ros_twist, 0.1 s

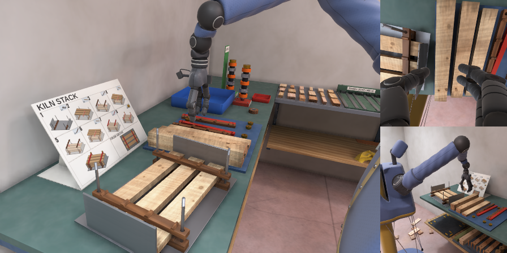R 731 -142 1037, 0 0 -100, 28 -96 0, 64, tips 0 -44 176, 15 43 178, -15 43 178. Base. Camera 193 617 1372, 55 -74 -39, -79 -61 5

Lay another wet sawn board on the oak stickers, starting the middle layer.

twist: {linear: {x: 0.009, y: 0.001, z: -0.059}, angular: {x: 0.00, y: 0.00, z: 0.00}}
gripper: {position: 0.064}
thumb: {thumb_x: 0.000, thumb_y: 0.000, thumb_z: 0.000}
index: {index_x: 0.000, index_y: 0.000, index_z: 0.000}
middle: {middle_x: 0.000, middle_y: 0.000, middle_z: 0.000}
cmd_vel: {linear: {x: 0.000, y: 0.000}, angular: {z: 0.00}}
